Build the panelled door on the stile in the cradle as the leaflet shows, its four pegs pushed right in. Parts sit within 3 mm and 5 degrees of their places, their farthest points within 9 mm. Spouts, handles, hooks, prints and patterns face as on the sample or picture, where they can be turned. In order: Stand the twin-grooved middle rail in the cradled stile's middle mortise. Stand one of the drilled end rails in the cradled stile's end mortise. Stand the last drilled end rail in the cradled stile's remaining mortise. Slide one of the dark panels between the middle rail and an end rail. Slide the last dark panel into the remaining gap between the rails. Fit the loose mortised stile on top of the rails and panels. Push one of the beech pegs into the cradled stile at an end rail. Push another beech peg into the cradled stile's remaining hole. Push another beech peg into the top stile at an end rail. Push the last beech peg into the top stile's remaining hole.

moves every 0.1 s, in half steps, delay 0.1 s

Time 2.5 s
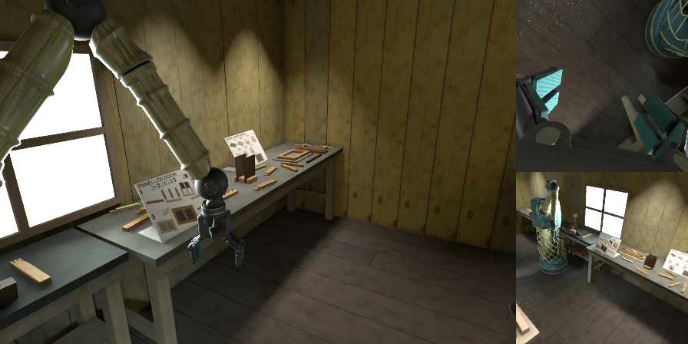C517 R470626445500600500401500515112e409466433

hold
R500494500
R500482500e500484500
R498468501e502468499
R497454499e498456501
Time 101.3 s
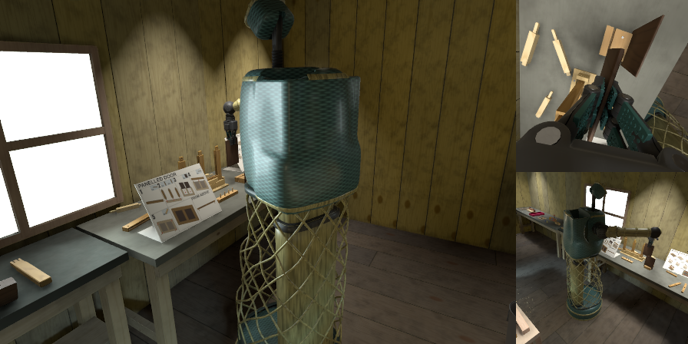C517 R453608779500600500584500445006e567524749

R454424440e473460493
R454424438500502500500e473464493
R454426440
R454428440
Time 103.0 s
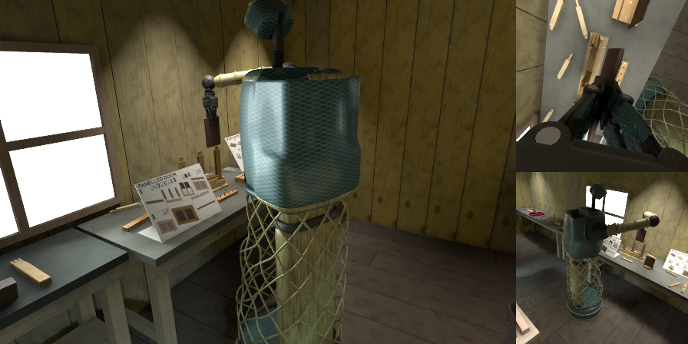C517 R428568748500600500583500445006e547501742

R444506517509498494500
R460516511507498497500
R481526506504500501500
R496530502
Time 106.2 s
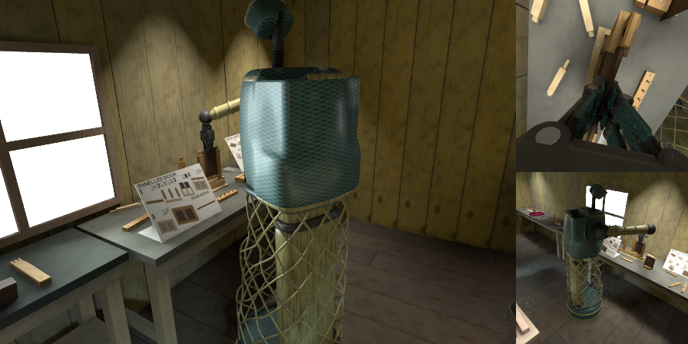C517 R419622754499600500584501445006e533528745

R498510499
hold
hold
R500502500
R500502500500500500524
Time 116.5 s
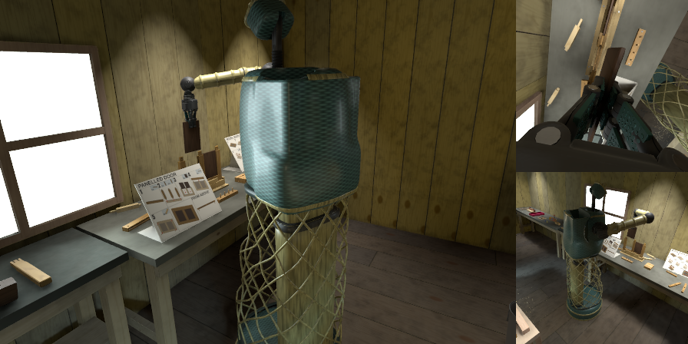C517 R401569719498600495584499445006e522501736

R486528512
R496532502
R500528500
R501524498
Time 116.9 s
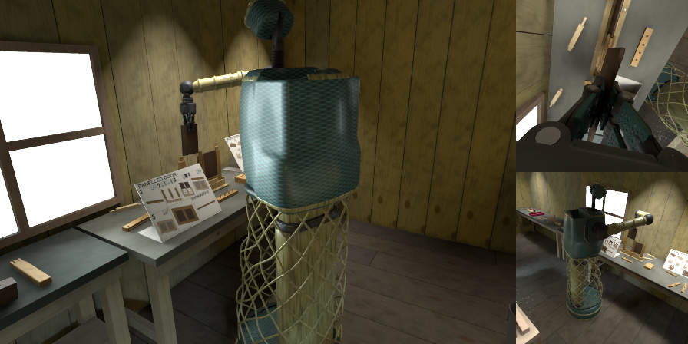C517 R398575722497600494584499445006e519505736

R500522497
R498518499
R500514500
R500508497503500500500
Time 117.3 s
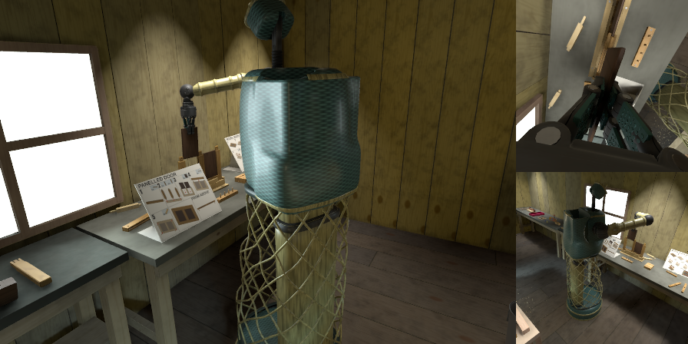C517 R398580722497600494584499445006e519507736

R500506497504500498500
R497504493506500495500
R494506491506500495500e483500493
R493512490508500496500
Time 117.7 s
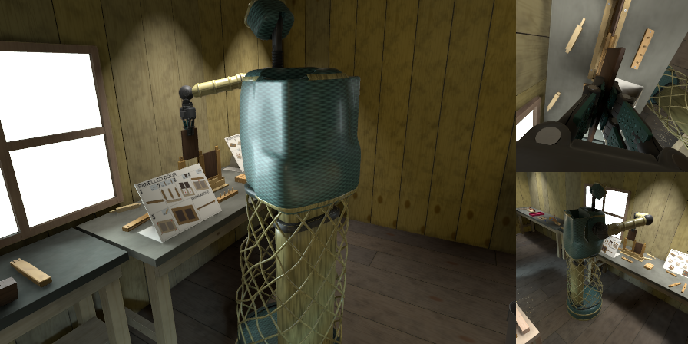C517 R397581721499600497584499445006e517507736

R496516492
R498510496
hold
hold
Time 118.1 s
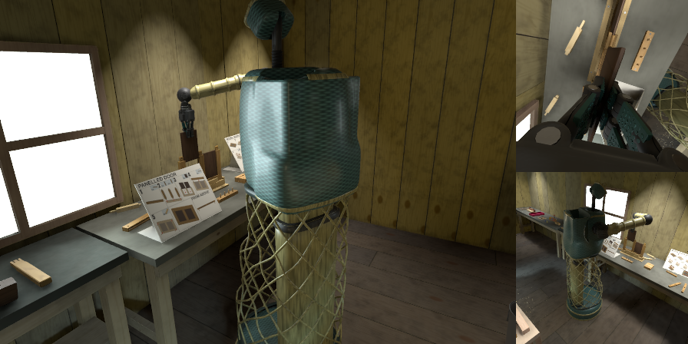C517 R396584720500600500584500445006e514508735

R500516497
R500536497
R500560500
R502578501
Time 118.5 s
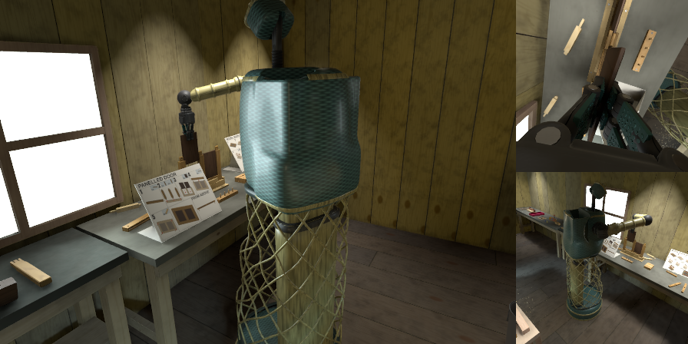C517 R396589720500600500584500445006e514509735

R500592500
R501594498
R501592498e489554505
R500586500
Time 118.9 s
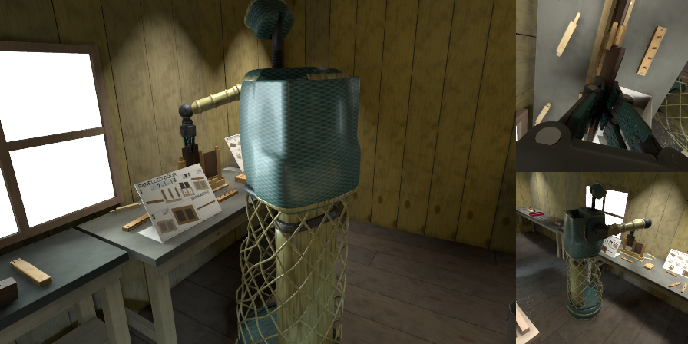C517 R396609720500600500584499445006e511518736

R500570500
R500548500
R501532498
R501524498
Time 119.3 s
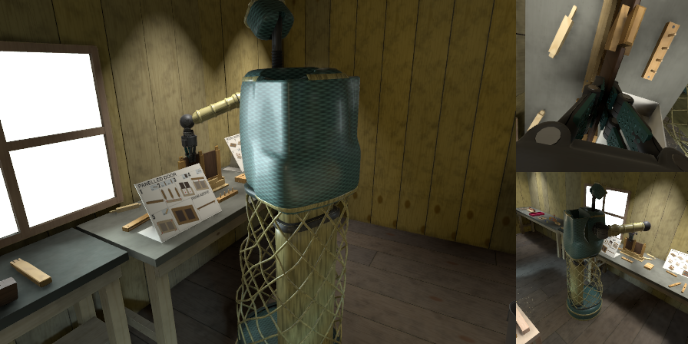C517 R396623720500600500584500445006e510527736

R500512497
hold
hold
hold
R500502500
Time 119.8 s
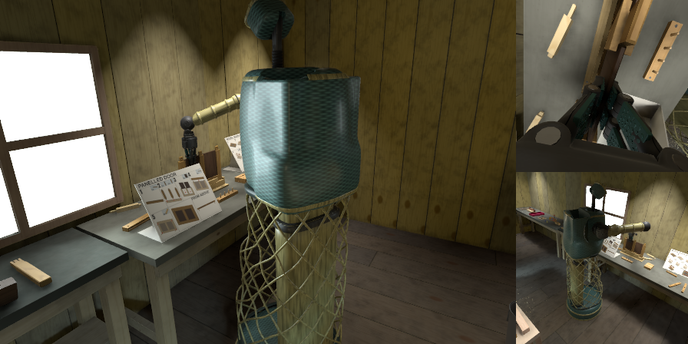C517 R396625720500600500584500445006e509529736

R500500500501498498523
hold
R501500498500500500500
hold
hold
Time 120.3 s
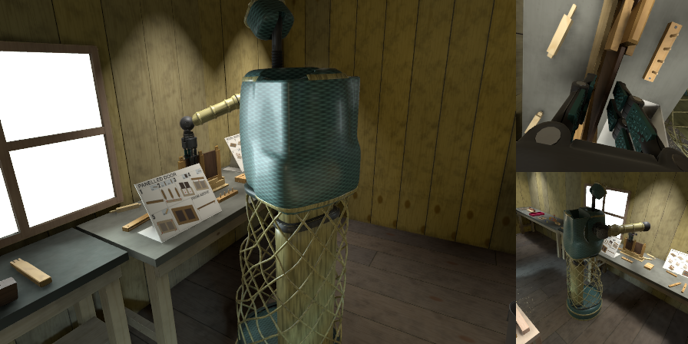C517 R396625720500600500584500446030e509528736

hold
hold
R500482500
R500462500
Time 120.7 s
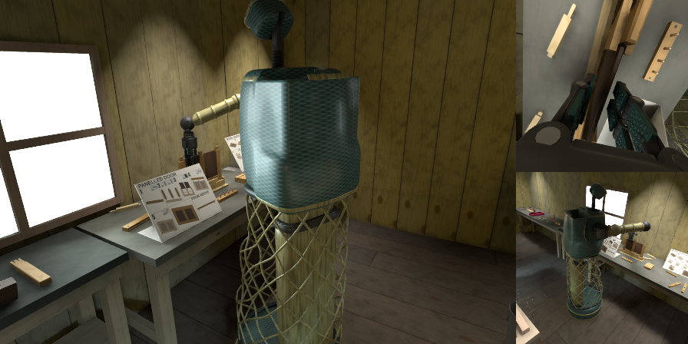C517 R397624720500600500584500445029e509528736

R498440499500498500500
R494432498502492501500
R485446497503480502500
R480468493504468505500
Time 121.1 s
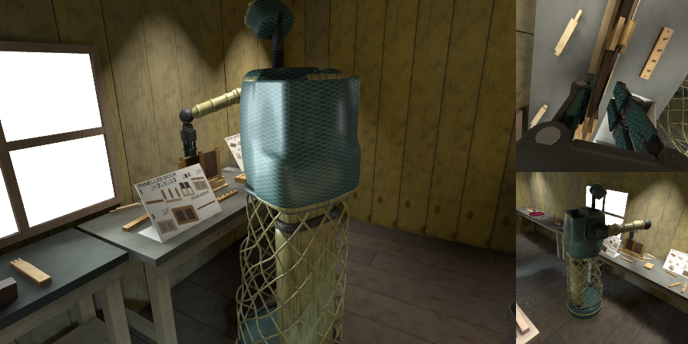C517 R396612720499600501586501449029e511522736

R476480493505464506500
R475480494505464506500
R476478493507462505500
R477480494508462506500e497498498
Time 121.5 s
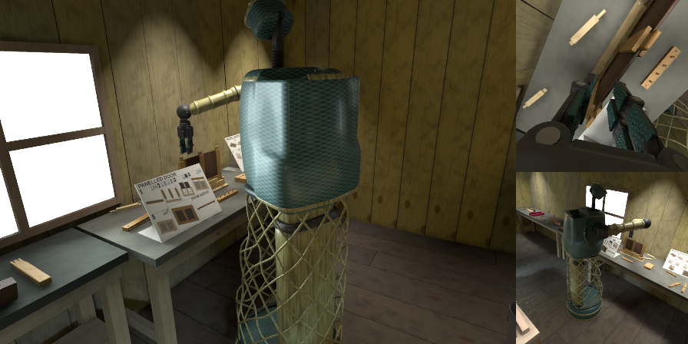C517 R391607718495600504596506474029e509520735

R477482494508464506500e498502499
R477484494507464505500e495498497
R477484491507462505500e493494495
R477484491508464506530e491498496
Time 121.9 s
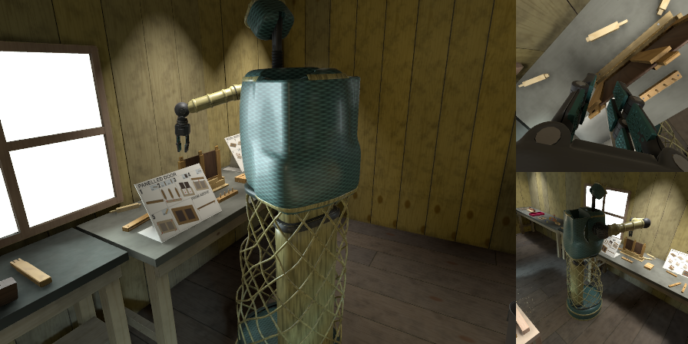C517 R386603717489599507599511503029e507519734

R476488488509464504500e493498495
R478490489508462503500
R478494489509462501500
R479496488510464503500
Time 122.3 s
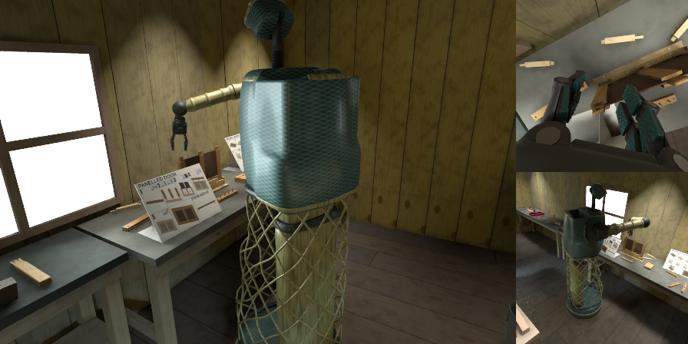C517 R381600715484598509594512531059e505518733

R479498485510464503500
R480498486509464501500
R482502484509464501500
R480506483509464501500
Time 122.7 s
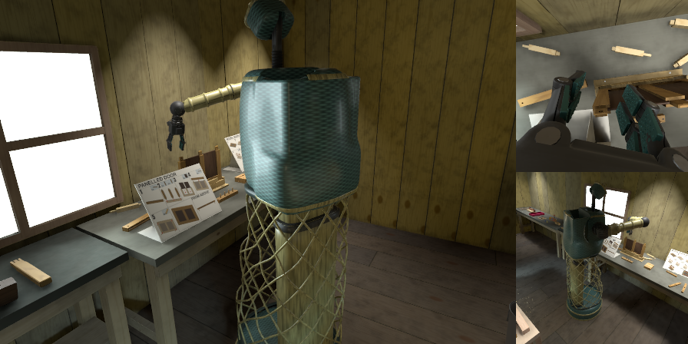C517 R376600712480597512582510556059e503518731

R481510482510464500500
R481512482511464498500
R484514481511464498500
R483518478510464500500
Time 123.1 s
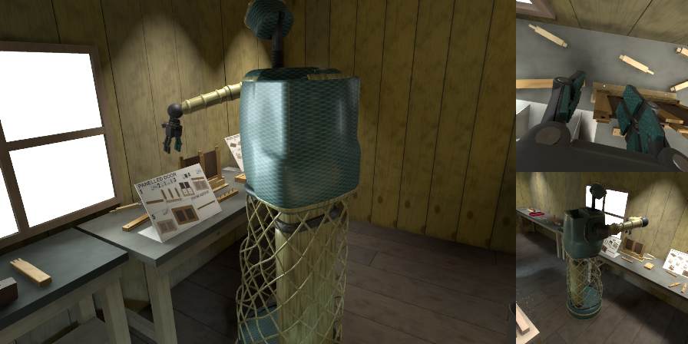C517 R372603708478597513564504577059e499519729

R483520478508464499500
R485524480510464497500
R486526478511464495500
R486530475509462494500
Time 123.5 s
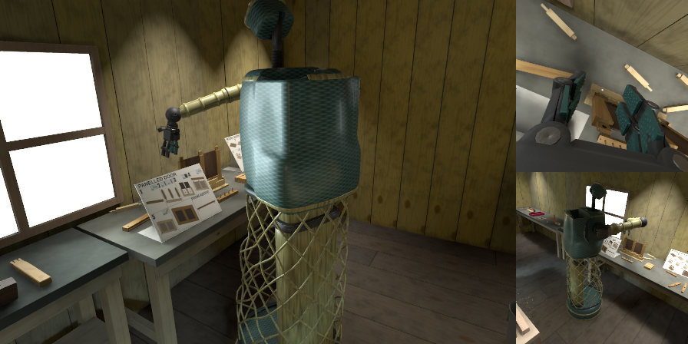C517 R369607704476596514540497591059e495521727

R487532476508464496500
R487536476508464496500
R489538475509464494500
R489538475507464493500
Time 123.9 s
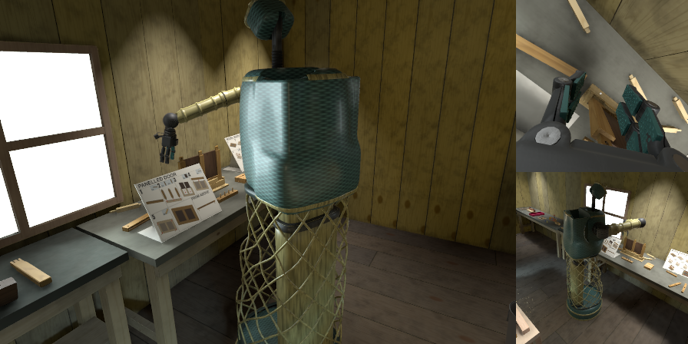C517 R366615698476596513513490599059e491525725

R490540476506464492500
R493544475506464492500
R492546477506464492500
R492546477506464492500
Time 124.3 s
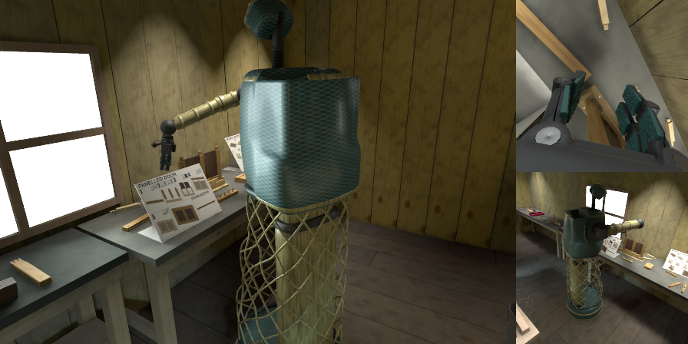C517 R364624693478597512485485598059e486530722

R492546477504464491500
R493548478504464491500
R493550478503464490500
R495550479503464490500
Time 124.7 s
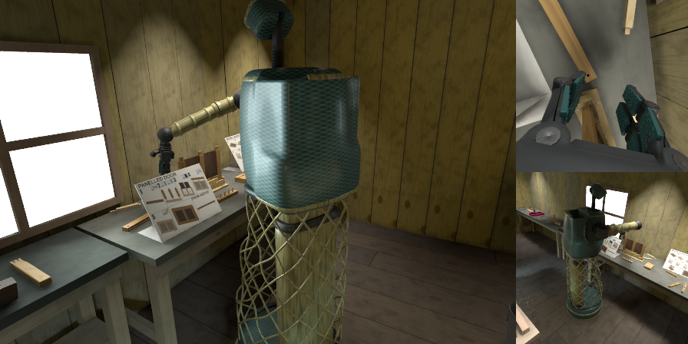C517 R362635688483598509458484589059e481536718

R496548482503464490500
R497550480501464488500
R496548482500464490500
R496550482498464489500
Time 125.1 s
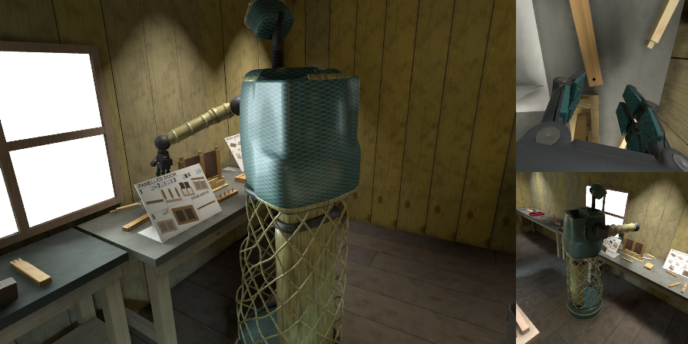C517 R361646684489599506434488574059e476544713

R496548485498464489500
R497548483497464490500
R497544483497468490500
R498540489497472490500
